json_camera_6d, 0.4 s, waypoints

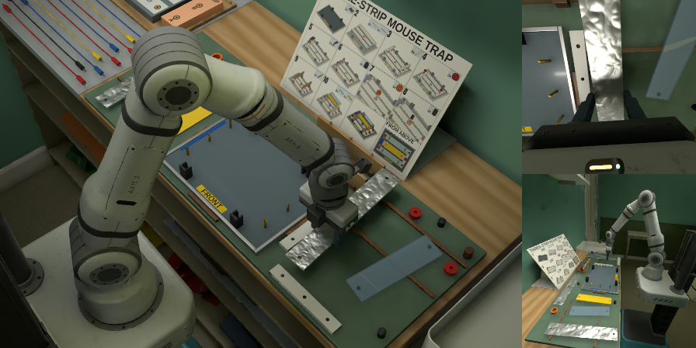R 133 115 1327, 5 60 80, 70 55 -46, 49. Base. Camera 1181, -1 -63 -78
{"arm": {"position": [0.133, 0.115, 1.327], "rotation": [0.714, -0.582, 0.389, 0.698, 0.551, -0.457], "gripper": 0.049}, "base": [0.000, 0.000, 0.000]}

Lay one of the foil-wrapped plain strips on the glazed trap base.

{"arm": {"position": [0.112, 0.044, 1.320], "rotation": [0.402, -0.739, 0.540, 0.915, 0.300, -0.271], "gripper": 0.038}, "base": [0.001, 0.000, 0.000]}
